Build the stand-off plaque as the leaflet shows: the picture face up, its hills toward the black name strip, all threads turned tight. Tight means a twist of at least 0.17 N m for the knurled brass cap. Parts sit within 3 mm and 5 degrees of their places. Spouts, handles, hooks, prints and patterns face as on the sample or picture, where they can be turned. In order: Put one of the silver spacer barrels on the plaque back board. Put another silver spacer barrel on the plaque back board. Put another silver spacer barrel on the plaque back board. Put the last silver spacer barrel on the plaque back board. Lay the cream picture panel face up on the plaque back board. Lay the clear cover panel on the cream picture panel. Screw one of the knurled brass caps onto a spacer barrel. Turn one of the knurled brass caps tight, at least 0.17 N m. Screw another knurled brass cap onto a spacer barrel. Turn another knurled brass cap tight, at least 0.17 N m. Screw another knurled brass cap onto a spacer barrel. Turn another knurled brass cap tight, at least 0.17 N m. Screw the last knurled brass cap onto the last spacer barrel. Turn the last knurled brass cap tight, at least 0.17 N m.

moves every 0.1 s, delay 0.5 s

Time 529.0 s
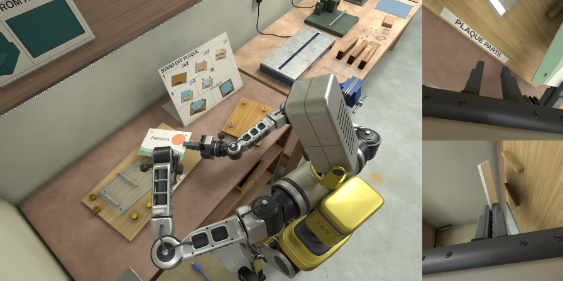C554 R469730414403515521515599497003e579706439 L462734376507597521512478597026e468694296

R534493513499482503500 L516491501523506492500
R535493514499482503500 L517491503522506492500
R536495515499483503500 L519490507522507492500
R539494517499483504500 L521490512521508492500
R541493518499483504500 L521490516521509491500
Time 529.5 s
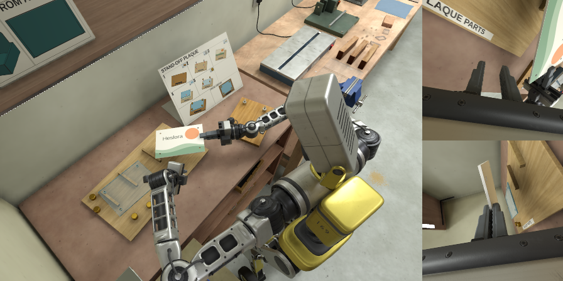C554 R486726421401510486510599500003e604706454 L471730376524579556519440578026e478685278

R537493516499483504500 L521490517520511491500
R532493512498482503500 L520491516519512491500
R530493510498482503500 L520491517519512490500
R531493512498482503500 L520491518518512490500
R530493512497484503500 L519492517516511492500
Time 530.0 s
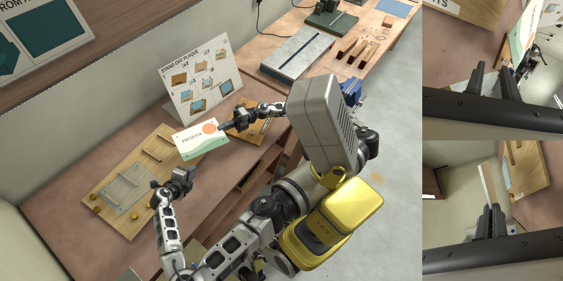C554 R506723429412507453507600502003e625718454 L481725380542547577515412545026e483682271

R526493511497486503500 L516493515514509493500
R515495506498492503500 L510496509509505496500
hold
L501500499500500500500
hold
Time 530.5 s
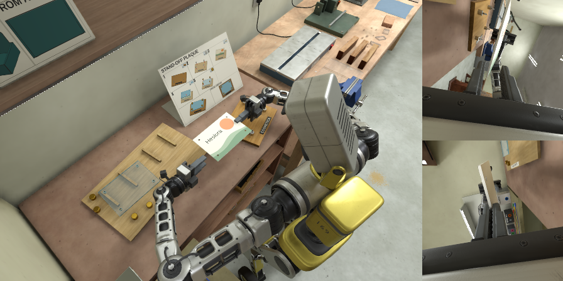C554 R524720436432504426503600503003e630718454 L491720389564511576505401510026e476690281

R500498500498500501500 L500500500
hold
L503500504
L510501510
L516501516
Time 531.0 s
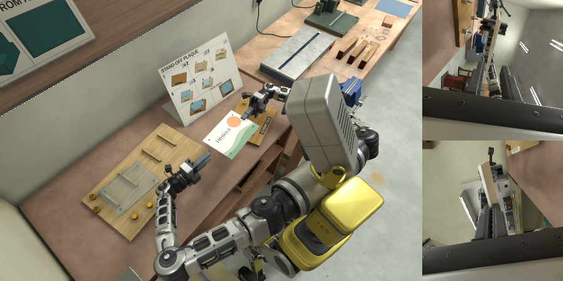C554 R530719438440502420500600502003e630717454 L495719392569500572500400500026e472693287

L518501518
L517501518
L516501516
L512501512
hold
L501500501
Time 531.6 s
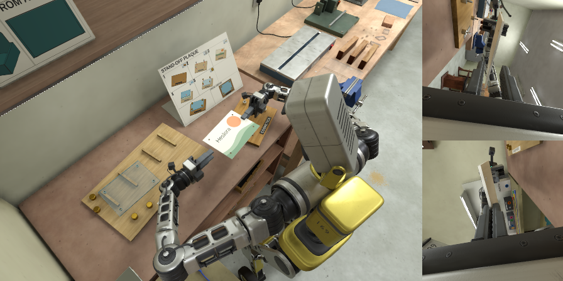C554 R530719438440501420500600501003e630717454 L499719396569500572500400500026e471695289

hold
L500500500500500500474
R500499500498500501500
hold
hold
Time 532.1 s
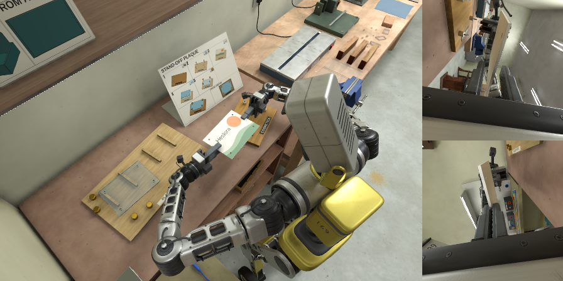C554 R530719438440501420500600501003e630717454 L505720404569500572500400500026e469698295

hold
hold
R500499500500500500523
hold
hold
